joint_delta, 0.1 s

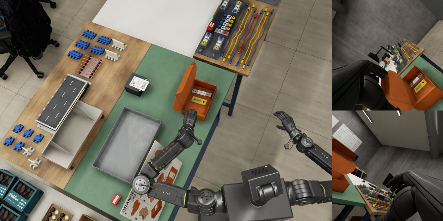R joints -11 71 -8 127 -13 -15 85, 499 -256 212, 63 34 -69, 68 18 71, 66, tips 13 0 105, 18 79 105, 3 79 105, -11 79 102, -23 80 90. L joints 66 71 -51 131 55 -61 33, 510 220 329, 41 0 -91, -83 43 -37, 81, tips 13 8 104, 17 -87 105, 4 -87 105, -11 -87 102, -24 -86 87. Torso joints 783. Base. Camera -125 293 1853, 42 3 -91, -9 -99 -8

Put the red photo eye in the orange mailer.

R502500498500500499500499t500500500i500499500m500500500r500501500l500499500 L500500500499500501500500i500500500m500500500r500500500l500500500 B451540484
